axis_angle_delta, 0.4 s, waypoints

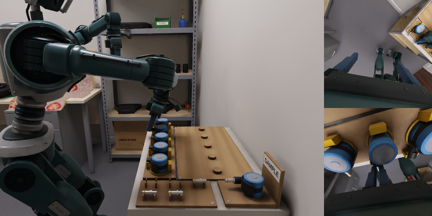R 399 -59 40, -33 16 -93, -42 -91 0, 9. L 331 217 301, 0 0 -100, 0 -100 0, 110. Base. Camera 104 -907 387, 37 89 -28, 92 -39 -2

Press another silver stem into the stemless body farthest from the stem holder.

right position: 0.2 -0.1 0.0; rotation: 0.39 0.92 0.01 0.7; gripper: 2.4
left position: 0.0 0.0 0.0
base: 0.0 0.0 0.0
